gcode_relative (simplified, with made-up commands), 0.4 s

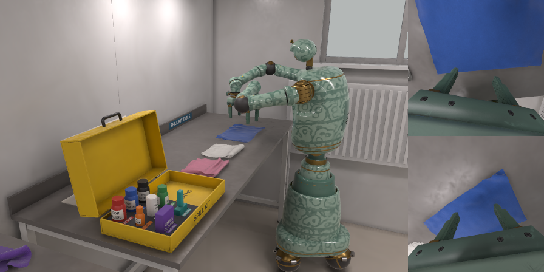R 549 -28 102, -1 0 -100, -36 -93 0, 78. L 397 70 101, 0 1 -100, -33 -94 -1, 78. Base. Camera -260 2138 667, 41 -86 -30, -90 -43 -1

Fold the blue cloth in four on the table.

T1 G91 G1 X6.5 Y38.6 Z-8.2 A-0.2 B0.0 C12.9 S82.4
T2 G91 G1 X1.2 Y-22.0 Z-8.7 A-0.2 B-0.1 C12.0 S82.4
